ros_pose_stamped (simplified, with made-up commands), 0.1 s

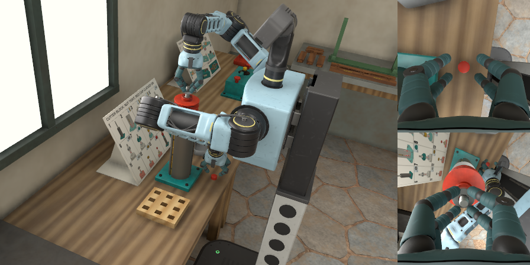R 339 -16 406, 0 0 -100, -94 -35 0, 10, tips 19 -13 129, 19 13 130, -19 13 130, -19 -13 130. L 207 -74 53, 4 -42 -91, -99 -11 0, 39, tips 19 27 131, 19 -27 131, -19 -28 131, -19 27 131. Base. Camera -81 1073 954, 26 -80 -53, -92 -37 11
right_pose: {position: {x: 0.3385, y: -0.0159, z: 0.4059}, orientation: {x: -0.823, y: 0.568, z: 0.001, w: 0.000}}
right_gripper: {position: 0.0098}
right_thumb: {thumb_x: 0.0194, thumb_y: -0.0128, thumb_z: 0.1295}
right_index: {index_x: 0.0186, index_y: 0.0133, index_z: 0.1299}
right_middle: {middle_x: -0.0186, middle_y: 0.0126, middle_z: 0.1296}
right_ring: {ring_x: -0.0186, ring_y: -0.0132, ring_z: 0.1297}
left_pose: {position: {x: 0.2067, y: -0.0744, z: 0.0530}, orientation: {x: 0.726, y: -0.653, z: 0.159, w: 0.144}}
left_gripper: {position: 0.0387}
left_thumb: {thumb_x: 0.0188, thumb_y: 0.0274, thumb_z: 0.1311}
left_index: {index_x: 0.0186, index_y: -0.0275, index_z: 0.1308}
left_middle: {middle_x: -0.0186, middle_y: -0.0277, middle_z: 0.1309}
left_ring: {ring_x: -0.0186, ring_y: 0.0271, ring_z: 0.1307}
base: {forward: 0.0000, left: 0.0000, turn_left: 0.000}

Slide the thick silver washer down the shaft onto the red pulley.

right_pose: {position: {x: 0.3387, y: -0.0156, z: 0.3904}, orientation: {x: -0.823, y: 0.568, z: 0.002, w: 0.001}}
right_gripper: {position: 0.0000}
right_thumb: {thumb_x: 0.0183, thumb_y: -0.0040, thumb_z: 0.1257}
right_index: {index_x: 0.0186, index_y: -0.0018, index_z: 0.1229}
right_middle: {middle_x: -0.0186, middle_y: -0.0014, middle_z: 0.1233}
right_ring: {ring_x: -0.0186, ring_y: 0.0016, ring_z: 0.1228}
left_pose: {position: {x: 0.2068, y: -0.0744, z: 0.0529}, orientation: {x: 0.726, y: -0.653, z: 0.159, w: 0.144}}
left_gripper: {position: 0.0389}
left_thumb: {thumb_x: 0.0188, thumb_y: 0.0280, thumb_z: 0.1310}
left_index: {index_x: 0.0186, index_y: -0.0274, index_z: 0.1307}
left_middle: {middle_x: -0.0186, middle_y: -0.0280, middle_z: 0.1312}
left_ring: {ring_x: -0.0186, ring_y: 0.0280, ring_z: 0.1306}
base: {forward: 0.0000, left: 0.0001, turn_left: 0.000}
